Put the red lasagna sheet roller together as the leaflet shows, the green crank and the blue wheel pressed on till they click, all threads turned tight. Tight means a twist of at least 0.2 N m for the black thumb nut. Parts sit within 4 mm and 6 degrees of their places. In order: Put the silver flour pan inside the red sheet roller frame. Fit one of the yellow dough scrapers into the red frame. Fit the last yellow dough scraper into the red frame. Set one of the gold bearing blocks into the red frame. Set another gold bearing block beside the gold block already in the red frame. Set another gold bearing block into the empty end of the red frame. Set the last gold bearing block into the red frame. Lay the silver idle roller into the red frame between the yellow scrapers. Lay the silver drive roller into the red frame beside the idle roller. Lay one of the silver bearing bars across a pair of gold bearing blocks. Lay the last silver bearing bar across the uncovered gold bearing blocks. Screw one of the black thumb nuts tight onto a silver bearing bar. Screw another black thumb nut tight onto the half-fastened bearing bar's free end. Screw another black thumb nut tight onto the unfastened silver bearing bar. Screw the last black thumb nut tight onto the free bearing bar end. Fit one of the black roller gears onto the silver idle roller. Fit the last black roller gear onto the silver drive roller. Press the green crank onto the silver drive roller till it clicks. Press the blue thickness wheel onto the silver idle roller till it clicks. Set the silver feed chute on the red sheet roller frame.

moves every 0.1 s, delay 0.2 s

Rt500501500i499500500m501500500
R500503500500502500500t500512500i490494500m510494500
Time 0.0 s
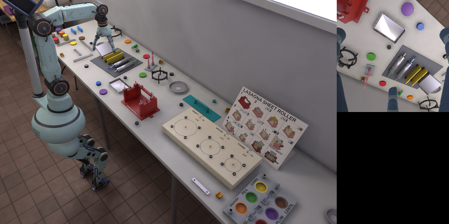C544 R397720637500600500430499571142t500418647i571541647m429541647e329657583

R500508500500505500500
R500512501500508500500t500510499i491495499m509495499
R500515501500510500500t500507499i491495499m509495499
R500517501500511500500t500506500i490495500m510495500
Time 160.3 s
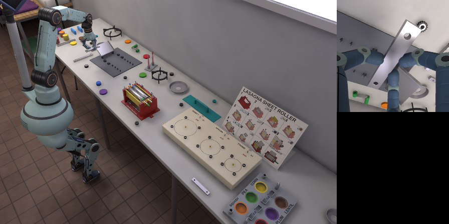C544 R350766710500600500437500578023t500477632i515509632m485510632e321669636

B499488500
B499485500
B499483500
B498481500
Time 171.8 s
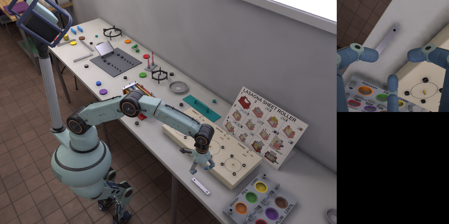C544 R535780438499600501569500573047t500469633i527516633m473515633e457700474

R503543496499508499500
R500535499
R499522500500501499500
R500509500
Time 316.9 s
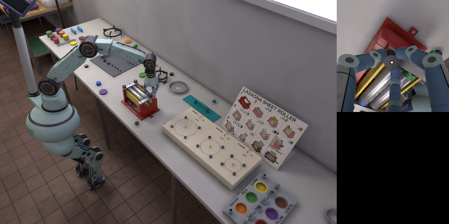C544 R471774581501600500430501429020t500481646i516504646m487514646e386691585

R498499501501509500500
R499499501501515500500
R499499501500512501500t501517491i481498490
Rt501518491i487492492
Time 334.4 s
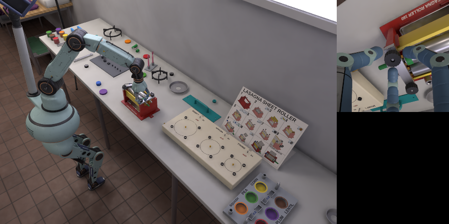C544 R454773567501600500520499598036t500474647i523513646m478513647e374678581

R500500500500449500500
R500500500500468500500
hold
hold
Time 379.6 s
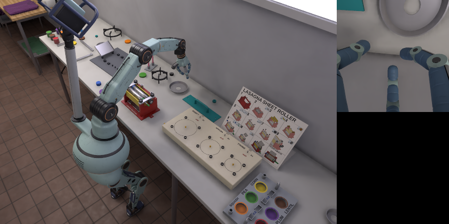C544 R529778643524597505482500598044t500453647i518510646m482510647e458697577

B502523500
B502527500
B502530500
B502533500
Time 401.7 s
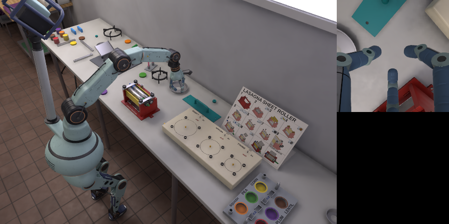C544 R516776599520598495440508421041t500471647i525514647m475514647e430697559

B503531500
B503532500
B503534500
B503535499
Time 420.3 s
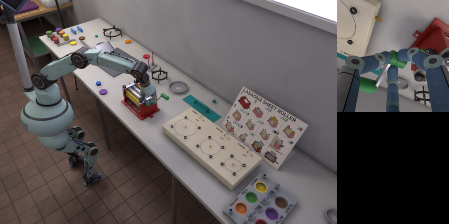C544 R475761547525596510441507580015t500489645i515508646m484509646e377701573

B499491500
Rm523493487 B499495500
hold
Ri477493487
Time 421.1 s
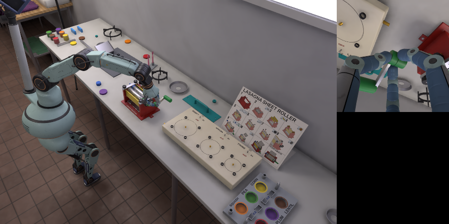C544 R478761543525596510441508580015t500489645i515508646m484509646e381701567

R493528512
R490536516500499500500
R489538518
R488529519
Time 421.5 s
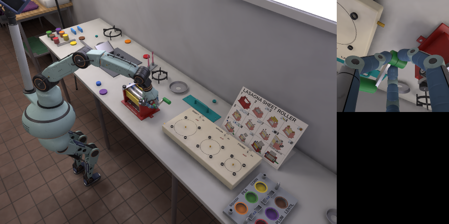C544 R477769546525596510440507580015t500489645i515508646m484509646e380699569

R487518517500500499500
R491508511
hold
hold
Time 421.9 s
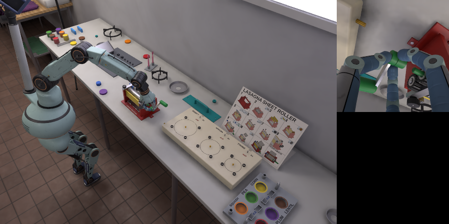C544 R472781554526596510440508580015t500489645i515508646m484509646e378694574

hold
R501498499504499503500
R502498498507498506500
R503499498509498507500t500505497
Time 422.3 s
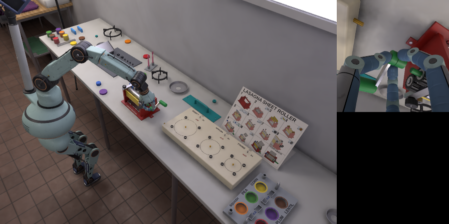C544 R472781554525596511440507580015t500489645i515508646m484509646e378693575

R503498499508498507500
R502498499505498504500
Rm524494486
hold
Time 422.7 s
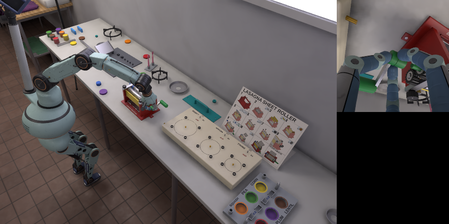C544 R472780554515596522437492577015t500489645i515508646m484509646e383702570

hold
R495501505500500499500t500508496i474491484m528491483
R491500509t500513493i469488478m532488477
R492499508m533488477
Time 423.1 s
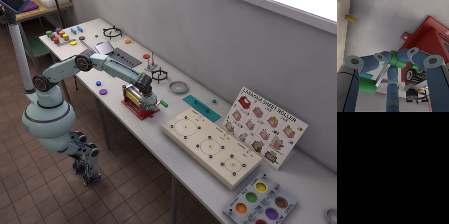C544 R472780554515596523437491577015t500489645i515508646m484509646e383703569

R496500505i468488477m533488476
R497500504
R496500504
R494499507
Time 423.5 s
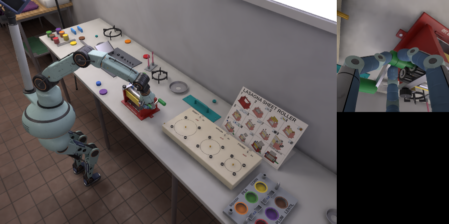C544 R470780557516596523437492577014t500490645i515508646m484509646e381698571

R492500510
R492500510
R493500508
R494500508
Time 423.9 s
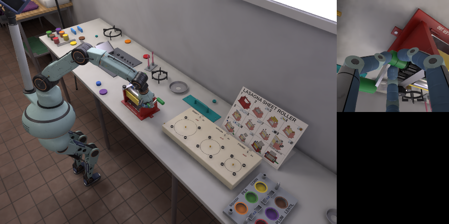C544 R467780560516596523437492577015t500489645i515508646m484508646e379695573

R493500509
hold
Rt500523486i473489481m527489481
R495501506501499501500
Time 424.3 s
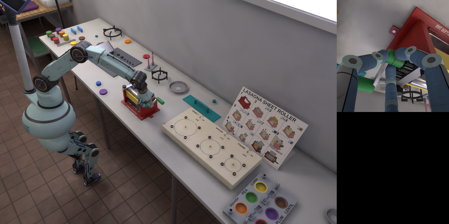C544 R466780561517596523437493577016t500485646i515504645m484504645e377693575

hold
hold
R497500504
R499500502
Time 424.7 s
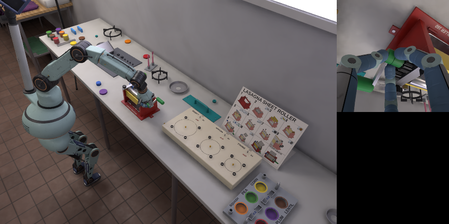C544 R466780562517596523437493577016t500484646i515503645m484503645e377692575

R501501500
R503501498
R504501496
R505501495t500520488i472487480m528487480
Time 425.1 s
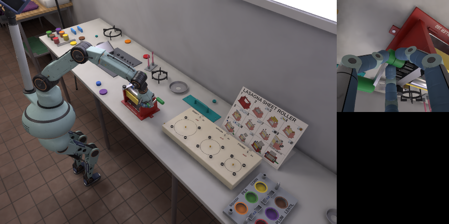C544 R466780561516596523436492577015t500486645i515504646m484505646e378694574

Rt500517491i474487482m526487482
Rt500518489i472485479m528485479
Rt500518490
hold
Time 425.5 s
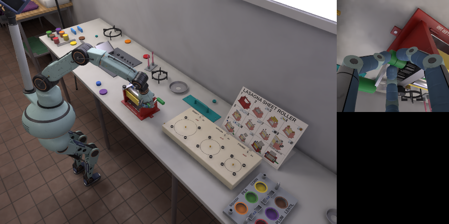C544 R467780560515596524436491576014t500488645i515506646m484507646e379696573

R501500499
R499500501
R496500503
Rt500516491i474488482m526487482
hold
Rt500517490i473487480m528486480
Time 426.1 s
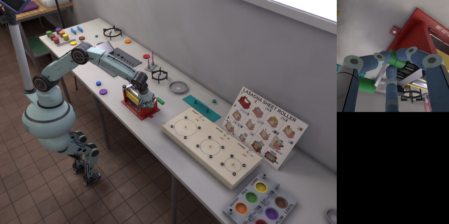C544 R466780561515596524436491577014t500488645i515505646m484506646e379695574

Rt500518489i471486479m529486479
R499501501t500514492i478489485m523489485
Rt500505498i492496496m508496496
Rt500499500i501501500m499501500
Rt500497500i503502500m497502500
R500501501t500496500i505503500m496503500
Rt500490500i507506500m494506500
Rt500489500i505505501
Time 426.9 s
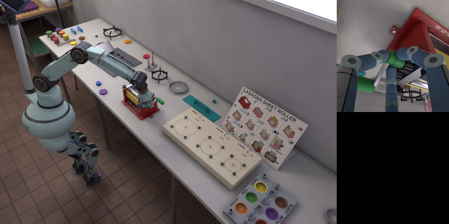C544 R466780561516596523436492577020t500484646i517506646m482507646e378694574

Rt500494501i502504501m498503501
Rm501501501
hold
Rm501500500
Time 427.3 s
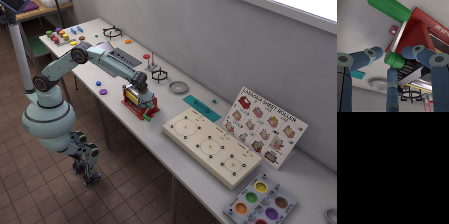C544 R466780561516596523436492577035t500474647i522512646m477512646e378694574

hold
hold
hold
hold
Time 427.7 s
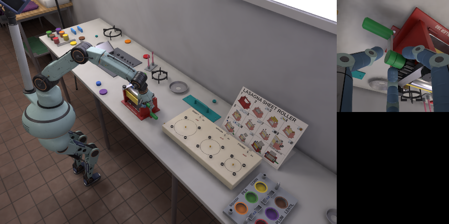C544 R466780561516596523436492577034t500475647i522512647m478512647e378694574

hold
hold
hold
hold
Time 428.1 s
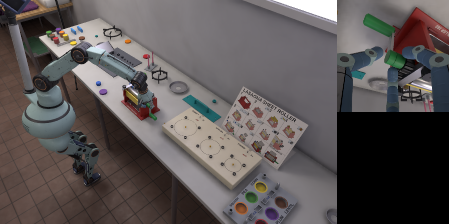C544 R466780561516596523436492577034t500475647i522512647m478512647e378694574

hold
hold
hold
hold
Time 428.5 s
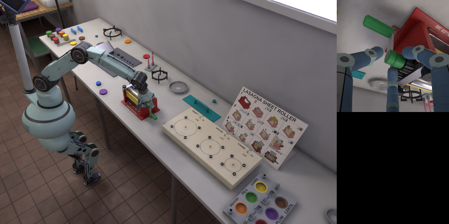C544 R466780561516596523436492577034t500475647i522512647m478512647e378694574

hold
R500483500t500490500i509505500m491505500
R498466502499499500500
R489460510498497500500i507504500
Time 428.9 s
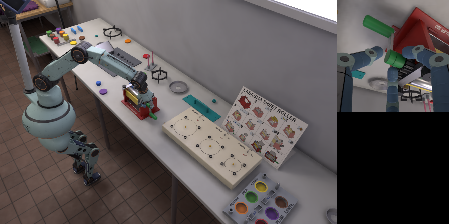C544 R466779561515596524436491577035t500474647i522512647m478512647e378694574

R479461520498496500500m497502500
R470470528497495501500
R464480533497495501500
R461489535497495501500
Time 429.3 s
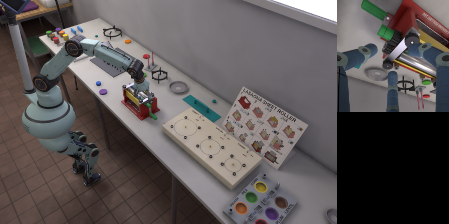C544 R460762567515597521433494574054t500465647i530517647m470517647e371685578

R460494536497495501500
R460497537498495501500
R459499537498495501500
R460500536497495502500
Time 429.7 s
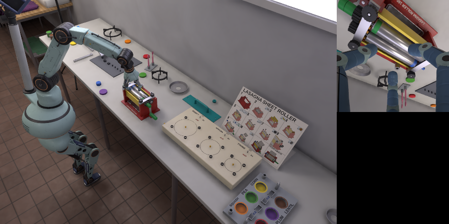C544 R443758583513598518428497569054t500465647i530517647m470517647e356672588

R460499536497495502500
R461499536498495501500
R460500537498495501500
R459500536498495502500
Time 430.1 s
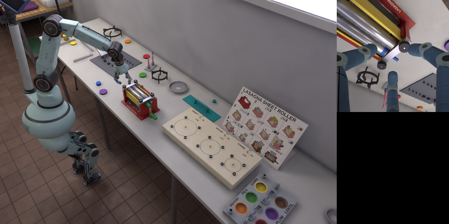C544 R426758599510598514423499564054t500465647i530517647m470517647e341665596

R460500536498495502500
R460500537498495501500
R460499537498495501500
R461499536498495502500
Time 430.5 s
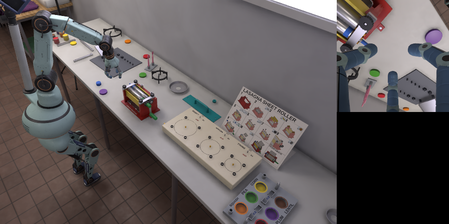C544 R408758615508599511419500558054t500465647i530517647m470517647e326660599

R460500537498495502500
R460501537498495502500
R461502537498495502500
R462506536498495502500
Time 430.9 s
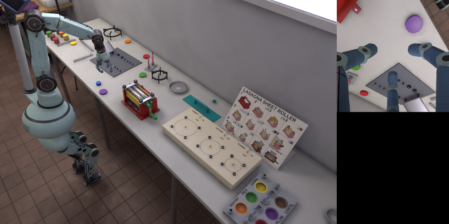C544 R390758632506600508415501552054t500465647i530517647m470517647e315658598

R462512535499495502500
R465522533499495502500
R469531529498495502500
R477541521498495502500
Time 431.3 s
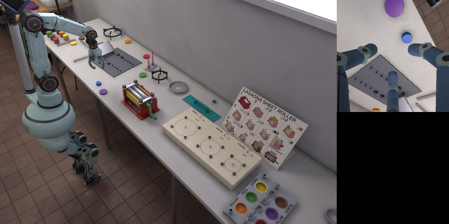C544 R374762647504600505411501545054t500465647i530517647m470517647e312658596

R486549513499495502500
R494551506499495502500
R498548502499496502500
R499540500499497501500
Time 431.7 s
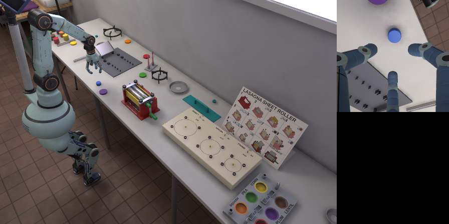C544 R365781655501600501408501538054t500465647i530517647m470517647e320660604

R500529499
R500516499
hold
hold
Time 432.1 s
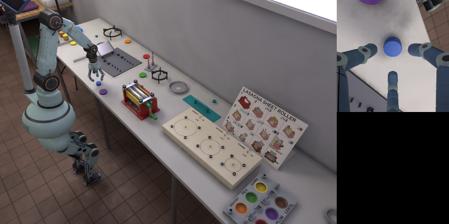C544 R365797655500600500406500535054t500465647i530517647m470517647e330665615

hold
R500504501
R501509501
R501515501
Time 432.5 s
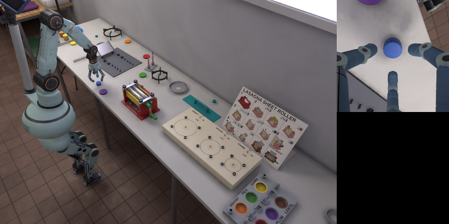C544 R365797655500600500406500535054t500465647i530517647m470517647e331665616

R500519500
R499518500
R500513500
R500507500
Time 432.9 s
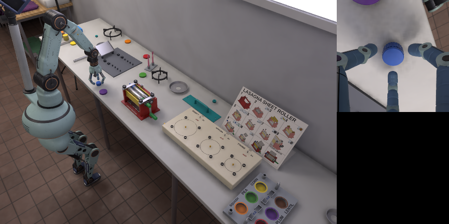C544 R365804655500600500406500535054t500465647i530517647m470517647e334668620

R500502500
hold
hold
Rt500506500i496498500m505497500
hold
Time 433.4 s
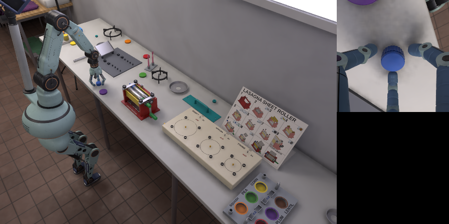C544 R365807656500600500406500535054t500465647i530517647m470517647e336669622

Rt500506500i496498500m505497500
Rt500506500i496498500m505497500
Rt500506500i496498500m505497500
Rt500506500i496498500m505497500
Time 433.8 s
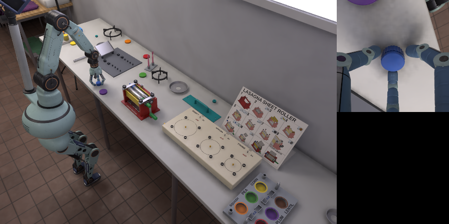C544 R365807656500600500406500535043t500471647i526515647m475514647e336669622

Rt500506500i496497500m505497500
Rt500500499i496497500m501500500
Rt500505498i495497498m506496497
Rt500511495i488493494m513492493
